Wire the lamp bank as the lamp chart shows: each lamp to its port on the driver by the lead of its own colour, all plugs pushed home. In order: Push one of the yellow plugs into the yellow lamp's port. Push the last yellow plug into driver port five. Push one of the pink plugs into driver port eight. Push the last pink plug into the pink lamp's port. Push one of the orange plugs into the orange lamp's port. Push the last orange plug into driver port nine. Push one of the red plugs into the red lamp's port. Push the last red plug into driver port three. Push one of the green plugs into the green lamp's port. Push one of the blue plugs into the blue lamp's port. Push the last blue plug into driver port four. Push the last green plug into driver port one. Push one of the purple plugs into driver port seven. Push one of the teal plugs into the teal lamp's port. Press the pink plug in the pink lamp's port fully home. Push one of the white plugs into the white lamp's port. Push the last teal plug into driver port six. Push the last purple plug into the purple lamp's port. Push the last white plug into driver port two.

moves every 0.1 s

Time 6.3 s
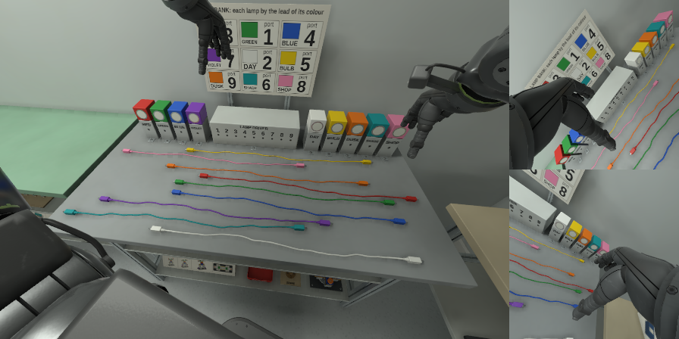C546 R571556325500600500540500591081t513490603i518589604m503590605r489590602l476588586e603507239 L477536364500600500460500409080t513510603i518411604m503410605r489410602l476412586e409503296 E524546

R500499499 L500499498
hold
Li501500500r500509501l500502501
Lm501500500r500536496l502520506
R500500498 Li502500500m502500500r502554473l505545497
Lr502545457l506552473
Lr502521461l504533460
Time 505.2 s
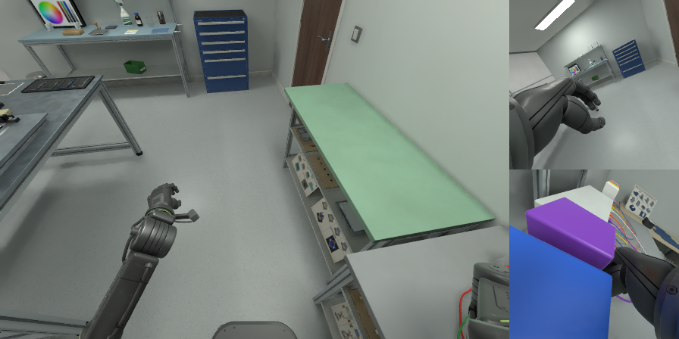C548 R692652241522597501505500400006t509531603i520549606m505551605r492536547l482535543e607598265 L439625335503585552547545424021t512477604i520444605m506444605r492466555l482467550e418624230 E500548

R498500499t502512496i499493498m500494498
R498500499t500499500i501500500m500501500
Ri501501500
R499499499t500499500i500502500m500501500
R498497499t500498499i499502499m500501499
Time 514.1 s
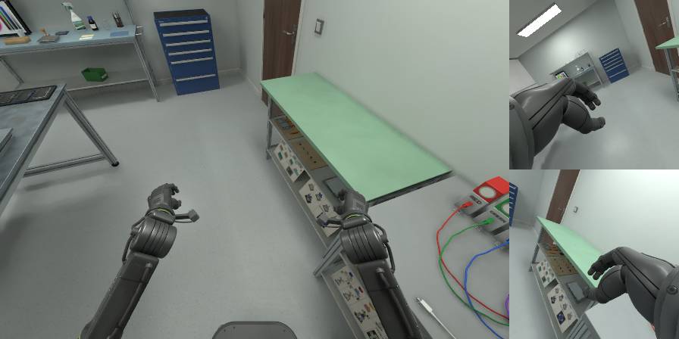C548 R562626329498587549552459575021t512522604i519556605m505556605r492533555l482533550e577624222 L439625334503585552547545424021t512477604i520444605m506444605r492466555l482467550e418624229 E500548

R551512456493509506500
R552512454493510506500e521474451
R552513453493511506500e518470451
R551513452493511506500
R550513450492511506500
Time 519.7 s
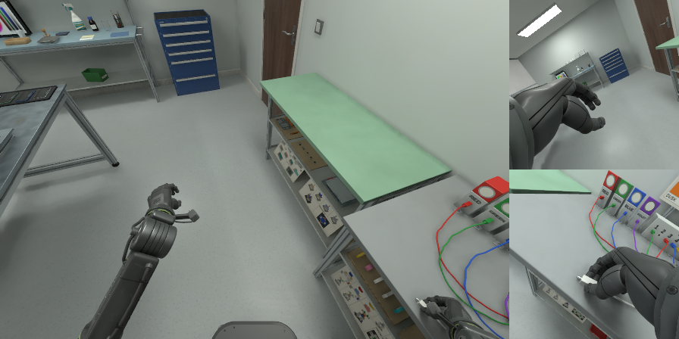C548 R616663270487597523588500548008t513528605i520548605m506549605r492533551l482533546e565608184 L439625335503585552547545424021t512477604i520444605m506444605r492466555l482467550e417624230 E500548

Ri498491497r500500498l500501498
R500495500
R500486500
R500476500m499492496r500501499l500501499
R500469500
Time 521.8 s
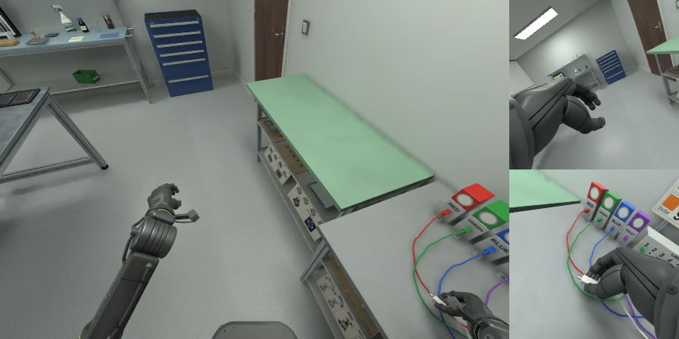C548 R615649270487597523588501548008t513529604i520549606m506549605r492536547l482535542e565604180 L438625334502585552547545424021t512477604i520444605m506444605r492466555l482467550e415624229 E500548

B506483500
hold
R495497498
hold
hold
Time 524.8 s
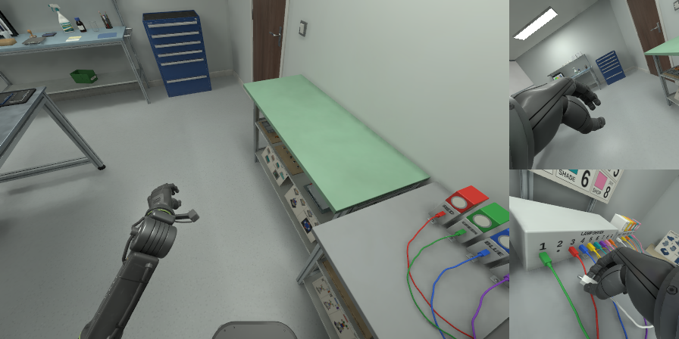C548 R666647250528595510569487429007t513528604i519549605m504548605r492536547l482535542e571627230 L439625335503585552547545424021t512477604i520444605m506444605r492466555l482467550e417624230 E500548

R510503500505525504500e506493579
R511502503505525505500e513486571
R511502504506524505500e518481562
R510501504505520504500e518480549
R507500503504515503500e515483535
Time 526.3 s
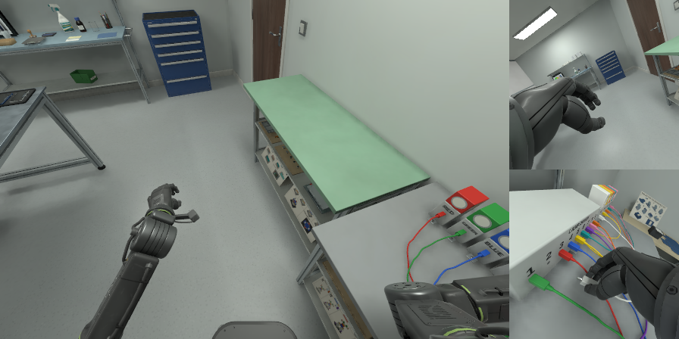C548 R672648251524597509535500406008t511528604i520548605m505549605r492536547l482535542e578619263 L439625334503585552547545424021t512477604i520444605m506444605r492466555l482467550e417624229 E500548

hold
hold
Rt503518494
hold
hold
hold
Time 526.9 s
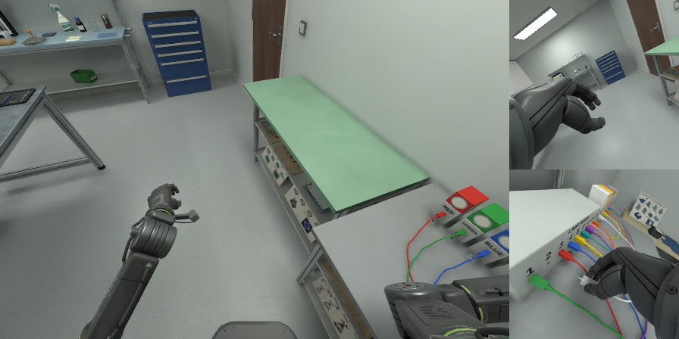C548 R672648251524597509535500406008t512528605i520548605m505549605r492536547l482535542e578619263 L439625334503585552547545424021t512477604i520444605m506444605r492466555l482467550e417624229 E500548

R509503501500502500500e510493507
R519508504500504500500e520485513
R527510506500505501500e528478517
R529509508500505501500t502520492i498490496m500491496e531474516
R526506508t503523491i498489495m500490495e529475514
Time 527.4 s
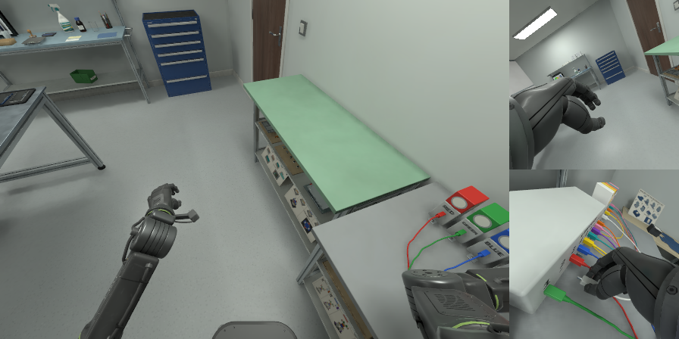C548 R681652253523597507529500404008t512528605i519548605m505549605r492536547l482535542e586613267 L439625334503585552547545424021t512477604i520444605m506444605r492466555l482467550e417624229 E500548

R522502507t503525490i498488495m500489495e524477512
R515500505e517483509
R510499504m499489494e512487507
R507499503t503521492i498490496m498490495e508490506
R505499502t502517494i498492497m498492496e507491505
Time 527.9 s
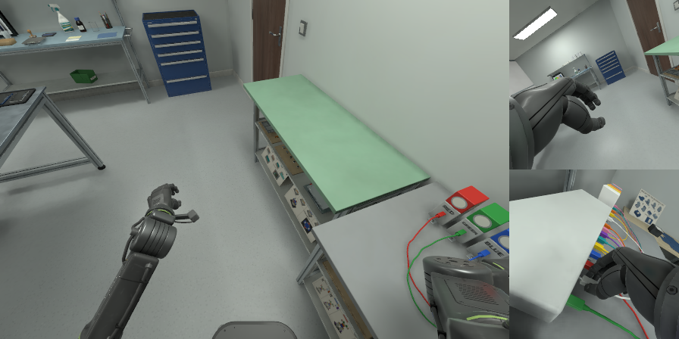C548 R687652256523597507529500404007t512528605i520548605m505549605r492536547l482535542e593606271 L439625334503585552547545424021t512477604i520444605m506444605r492466555l482467550e417624229 E500548

R504499502e506494503
R503499501t504519493i499491497m500491496
Rt505521492i499489496m500490495
Rt505523490i498488495m500489494
Rt505524490m500488494
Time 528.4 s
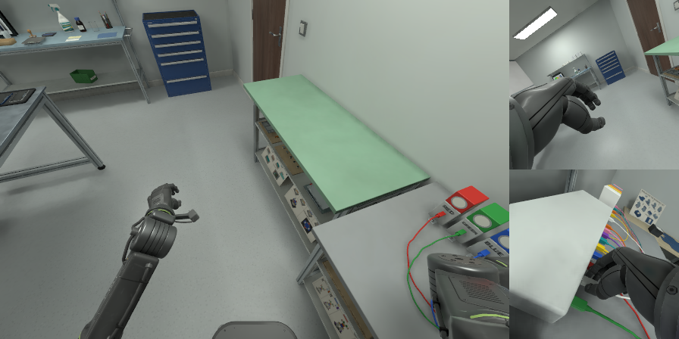C548 R688652256523597507529500404007t511528604i520548605m505549605r492536547l482535542e595604272 L439625335503585552547545424021t512477604i520444605m506444605r492466555l482467550e417624229 E500548

hold
Rm499488494
hold
R502500501t508535481i497483491m498483490
R503500503t509540474i496479489m499480488
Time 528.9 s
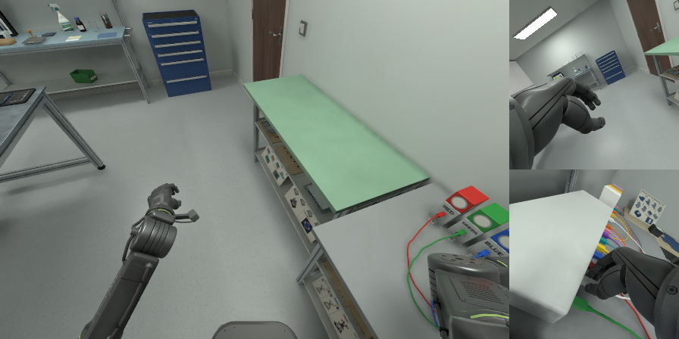C548 R688652257523597507529500404007t511529604i519548605m505549605r492536547l482535542e595604272 L439625335503585552547545424021t512477604i520444605m506444605r492466555l482467550e417624229 E500548

R504500504t509541473i496478488m499479487
R505500504i496477488
R506501504
R507501505
R507501505
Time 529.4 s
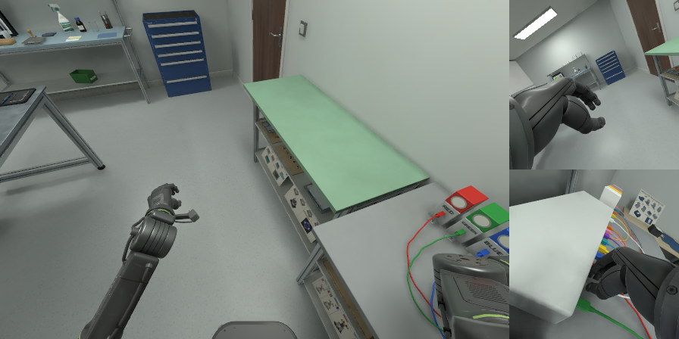C548 R689652258523597506528500404006t510530604i520548605m505550605r492536547l482535542e597603272 L439625335503585552547545424021t512477604i520444605m506444605r492466555l482467550e418624230 E500548

R507501506
R506502505
R505502504
R505502503
R505501502
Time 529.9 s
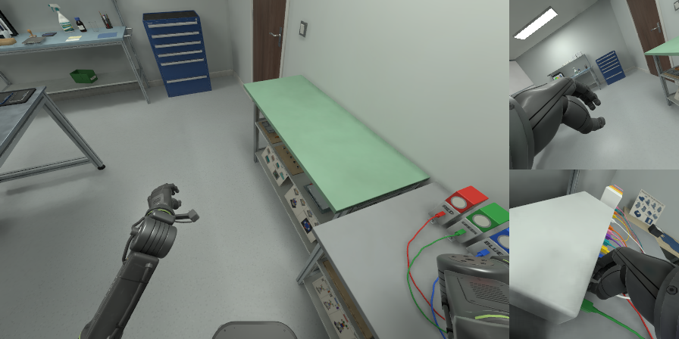C548 R690652258523597506528500404006t510530604i521548605m505550605r492536547l482535542e599602271 L439625335503585552547545424021t512477604i520444605m506444605r492466555l482467550e418624230 E500548

Rt509540473i495477488
R505501503
R504501504
hold
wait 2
R501500501t507532483i497482492m499483491
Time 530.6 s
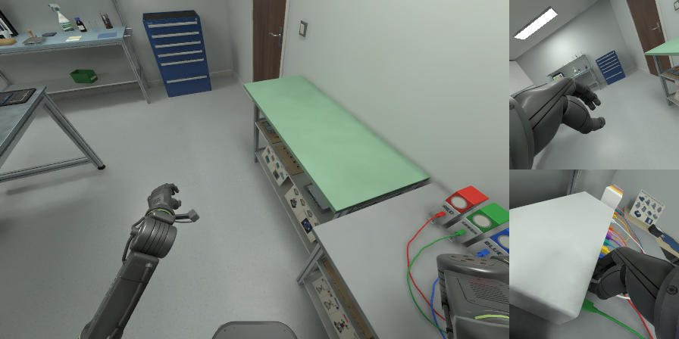C548 R690652258523597506528500404006t509530604i519548605m505550605r492536547l482535542e598602271 L439625335503585552547545424021t512477604i520444605m506444605r492466555l482467550e418624230 E500548

R499499498500500500500t502512496i499494498m500494498
R499499498t500499500i499501500m499500500
Ri497502500m498501500
Rt499499500i499502500m499502500
R498497499t500499500i499502500m500502500
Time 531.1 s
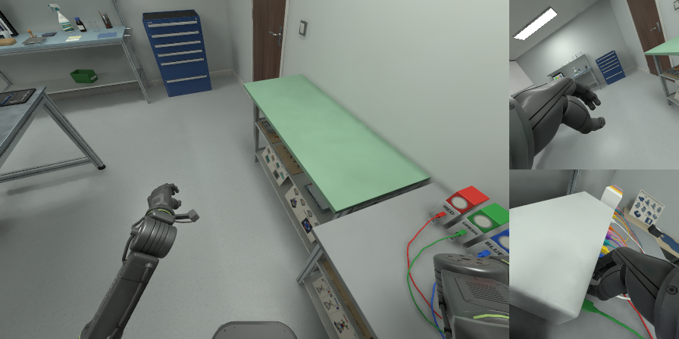C548 R689652257523597506528499404011t509528604i520551606m505552605r492536547l482535542e596603271 L439625334503585552547545424021t512477604i520444605m506444605r492466555l482467550e417624229 E500548

R493490497t501494500i499505500m500506500r500499501l500499501
R487482495t502494500i500506500m500508500l501498502e485501515
R476476491501498499500t502496500i501504500m500506500r500500504l500499503e473503524
R466474487501497499500t502499500m501500500r500499504l501498504e464505528
R460476484500496499500r500499506l500499505e461503530
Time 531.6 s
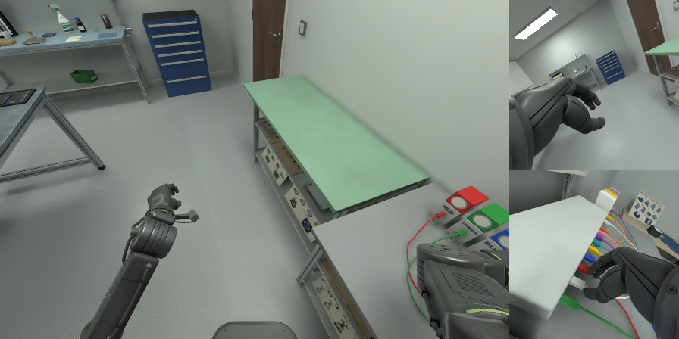C548 R683646255524597508530500405023t511522604i520556606m505559605r492535550l482534545e589604277 L438625334502585552547545424021t512477604i520444605m506444605r492466555l482467550e417624229 E500548

R460480484500496499500t501500500e464501526
R468486487500497499500m500499500r500500504e472500519
R477491490r500500502l500500501
R486494493499499500500
R491497496
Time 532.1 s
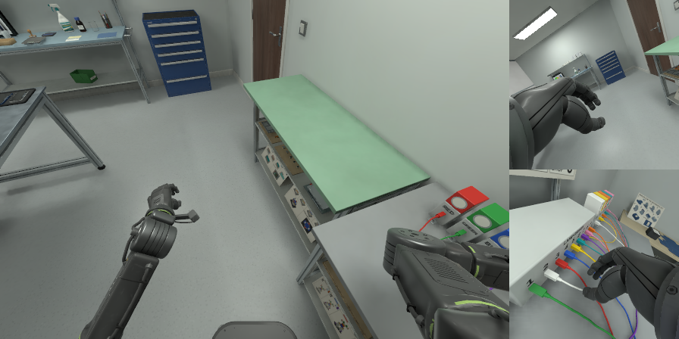C548 R671640250525596509534500406021t512522604i520556606m506556605r492534555l482533549e578605285 L439625334503585552547545424021t512477604i520444605m506444605r492466555l482467550e417624229 E500548

R495498498
R497499499500500500500l501500501
hold
R499499499
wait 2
R495498508499496498500t501494500i500506500m500506500 Lt501507500i500494500m500493500
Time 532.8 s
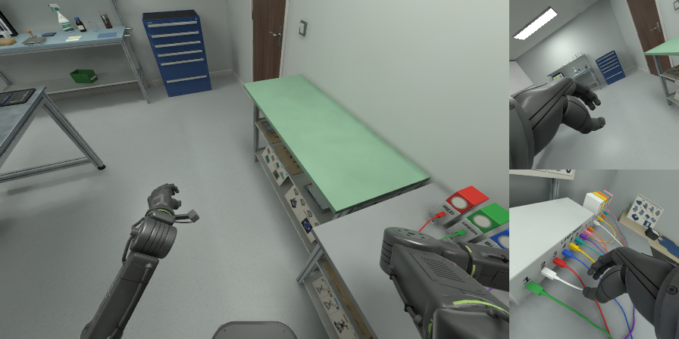C548 R670640250525597509534500406021t512522604i520556606m505556605r492534555l482533550e577605285 L439625334503585552547545424021t512477604i520444605m506444605r492466555l482467550e417624229 E500548

R489497518498491496500t501489500i500511500m500511500 Lt501513500i500488500m500488500
R482496530497485493500t500487500i500513500m500513500 Lt501514500i500487500m500487500
R477494538496481491500
R474494543495479490500
R474494545495478490500
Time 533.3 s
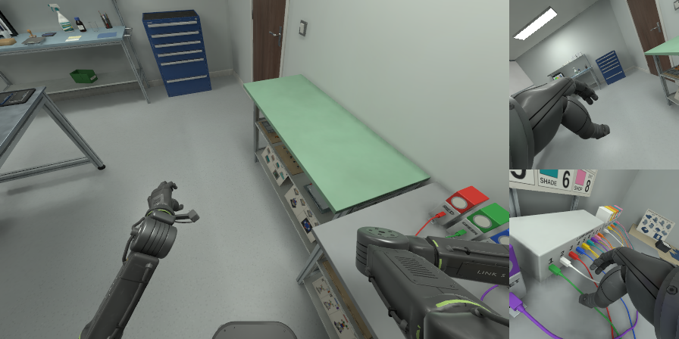C548 R664638262532594510552492415048t512509604i520570606m506570605r492534556l482533550e563608287 L439625334502585552547545424049t513492604i520430605m506430605r492466555l482467550e417624229 E500548

R474494546496478490500e451517487
R474494547496477490500e456523475
R473495547497477490500e461527465
R473496548497477490500e468527459
R473496549498477491500e476526454
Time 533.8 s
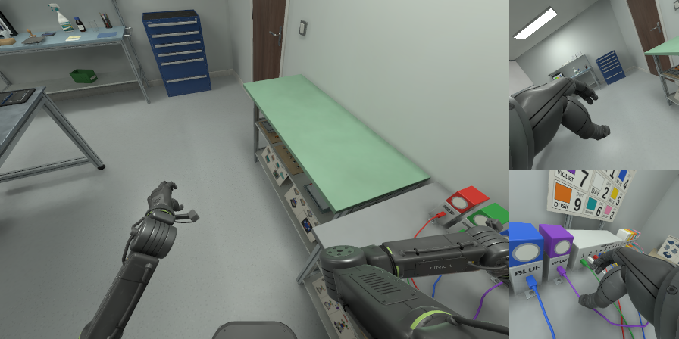C548 R654635282541590516574478436049t512508604i520570606m506570605r492534556l482533550e545617278 L439625334503585552547545424050t513492604i520430605m506430605r492466555l482467550e417624229 E500548

R473495549499477491500e486525450
R472495549499476491500e495523448
R471496548499476492500e503521447
R468496547500475492500e510519447
R465496545500475493500e517516448
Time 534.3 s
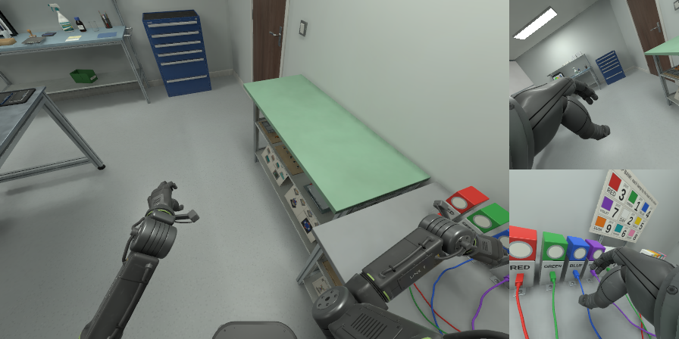C548 R642633303545585527587466463049t512508604i520570606m506570605r492534556l482533550e543626258 L439625334503585552547545424050t513492604i520430605m506430605r492466555l482467550e417624229 E500548

R461496542500475494500e522513449
R458496540500475494500e529509451
R454496536500474495500e534505453
R451496534500474496500e540502456
R447495530499474496500e544498461
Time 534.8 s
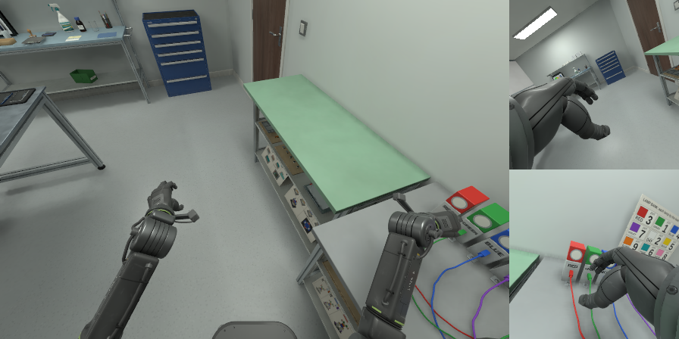C548 R625630320541581542590458495049t512508604i520570606m506570605r492534556l482533550e554630239 L439625334503585552547545424050t513492604i520430605m506430605r492466555l482467550e417624229 E500548

R445496528499474497500e549494467
R443496524498474497500e544492475
R442496520498474498500e531493482
R442495516498474498500e519495487
R441494513498474498500e512496490
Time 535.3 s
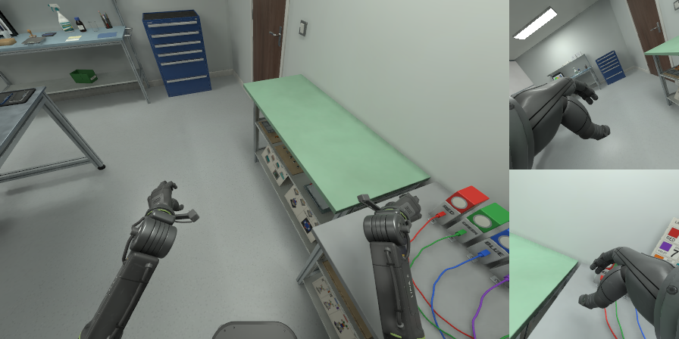C548 R601628331527581552584454527049t512508604i520570606m506570605r492534556l482533550e568628229 L439625334503585552547545424050t513492604i520430605m506430605r492466555l482467550e417624229 E500548

R441494510497474498500e510496492
R441495506496475498500e510496493
R441494503496475498500e510497495
R440494501496475498500e510497497
R440494499496475498500e511497500
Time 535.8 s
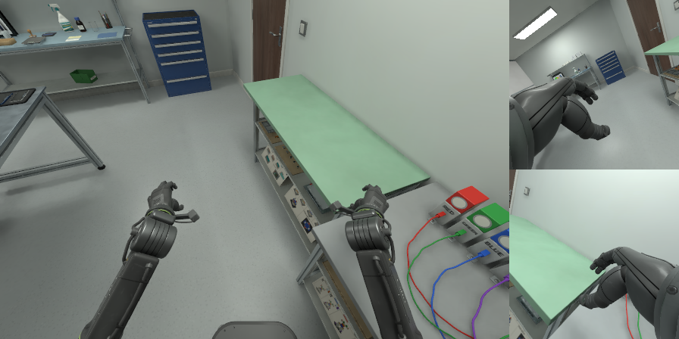C548 R576626334511583555568453557049t512508604i520570606m506570605r492534556l482533550e571627227 L439625334503585552547545424050t513492604i520430605m506430605r492466555l482467550e417624229 E500548

R443495499496476498500
R453495498496480499500
R464496499497484499500
R478498499498490500500
hold
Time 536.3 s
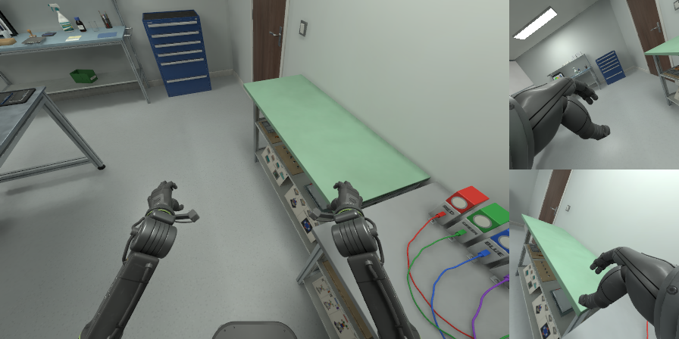C548 R557625334499585552549455575049t512508604i520570606m506570605r492534556l482533550e573626228 L439625334503585552547545424050t513492604i520430605m506430605r492466555l482467550e418624229 E500548

hold
R500499499500499500500
hold
hold
E493499
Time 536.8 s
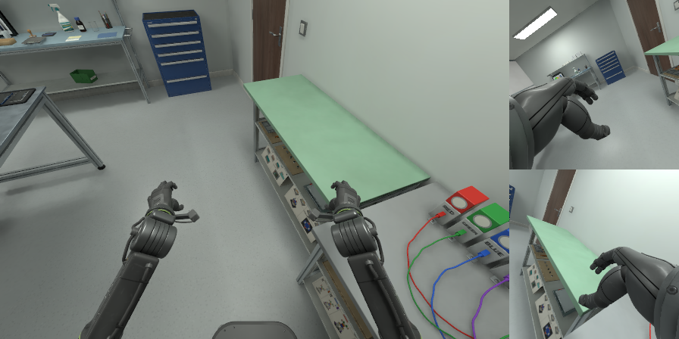C548 R556625334497586552548456576049t512508604i520570606m506570605r492534556l482533550e574626229 L439625334503585552547545424050t513492604i520430605m506430605r492466555l482467550e418624229 E500548

E475498
E447495
E415492
E385489
E362487
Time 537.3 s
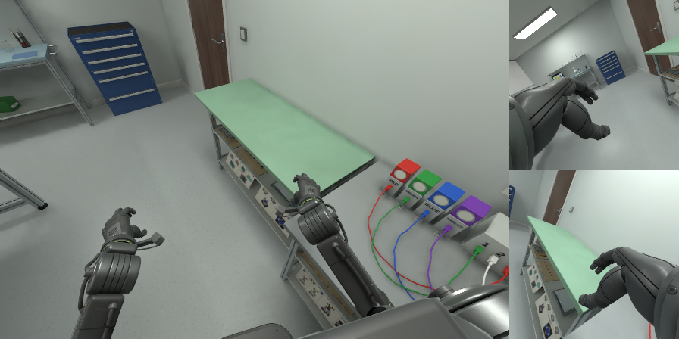C546 R523625347482586549523456587049t512508604i520570606m506570605r492534556l482533550e571626251 L410626312487585550568545442050t513492604i520430605m506430605r492466555l482467550e422625205 E483546

E347485
E341485
E345485
E358486
E380488
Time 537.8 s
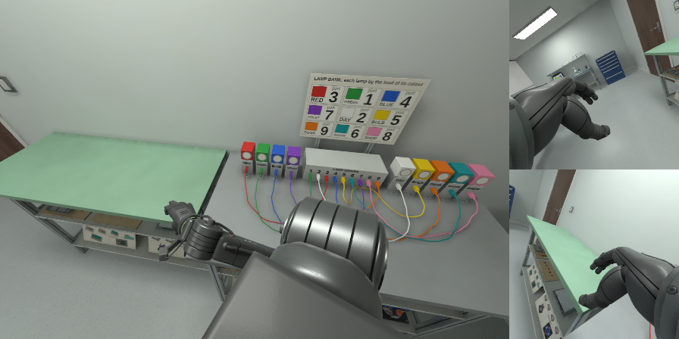C542 R430627327452586520453456576049t512508604i520570606m506570605r492534556l482533550e533628297 L379627221454585525589545509050t513492604i520430605m506430605r492466555l482467550e464626157 E436542

E409491
E444495
hold
hold
hold
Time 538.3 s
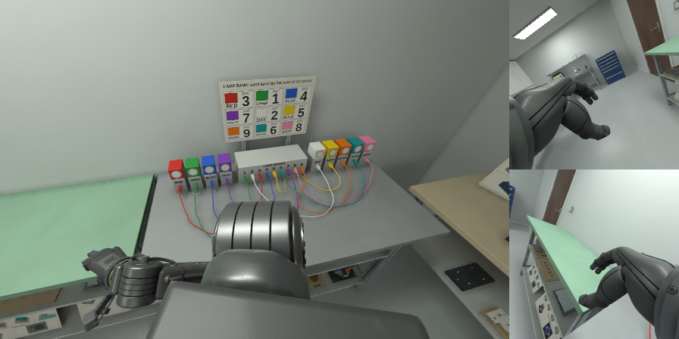C540 R403627300448586504431456557049t512508604i520570606m506570605r492534556l482533550e510629305 L388628184449585509581545537050t513492604i520430605m506430605r492466555l482467550e489627149 E417540

hold
hold
hold
hold
hold
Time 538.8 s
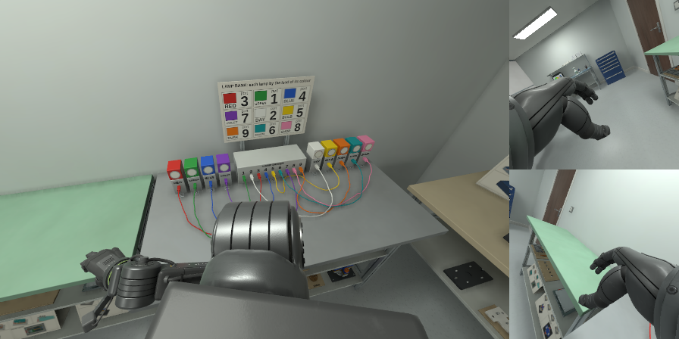C540 R402627300448586504431456557049t512508604i520570606m506570605r492534556l482533550e509629305 L388628183449585509581545537050t513492604i520430605m506430605r492466555l482467550e490627149 E417540

hold
hold
hold
hold
hold
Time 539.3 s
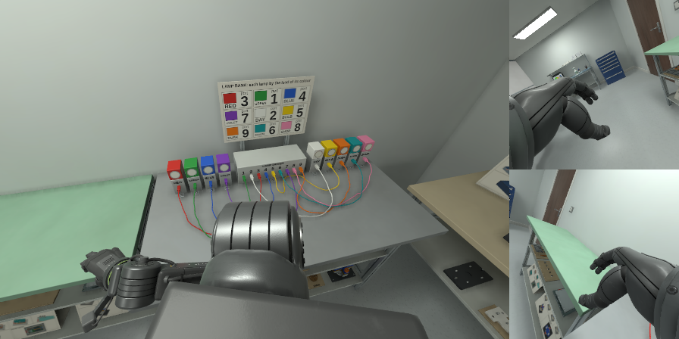C540 R402627300448586504431456557049t512508604i520570606m506570605r492534556l482533550e509629305 L388628183449585509581545537050t513492604i520430605m506430605r492466555l482467550e490627149 E417540

done
